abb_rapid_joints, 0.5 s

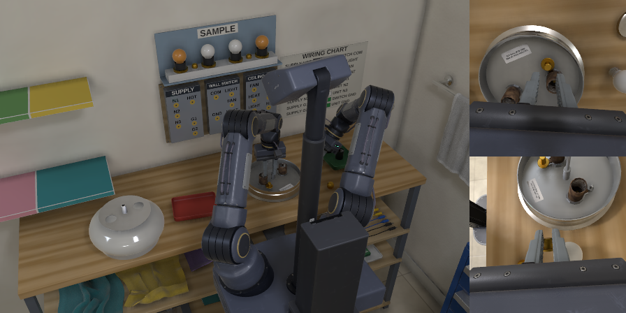R joints 21 33 -6 87 18 70 56, 469 -298 960, -2 59 -80, 100 0 -2, 13. L joints -45 56 -11 74 -8 62 33, 466 -108 960, 0 0 -100, 16 99 0, 25. Torso joints 533. Base. Camera -819 460 2042, 77 -26 -58, -34 -94 -3
T_ROB_R: MoveAbsJ [21.5,32.9,-5.6,86.5,18.1,70.2,56.3], vmax, fine, tool0;
T_ROB_R: g_MoveTo 12.9;
T_ROB_L: MoveAbsJ [-44.8,56.3,-10.6,74.4,-7.8,62.5,33.0], vmax, fine, tool0;
T_ROB_L: g_MoveTo 24.9;
Set_torso [533.0];
Set_base [0.0,0.0,0.0];

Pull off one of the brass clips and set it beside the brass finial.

T_ROB_R: MoveAbsJ [47.3,35.9,-4.7,87.0,37.1,81.7,38.5], vmax, fine, tool0;
T_ROB_R: g_MoveTo 9.5;
T_ROB_L: MoveAbsJ [-44.8,56.2,-10.6,74.5,-7.8,62.3,32.9], vmax, fine, tool0;
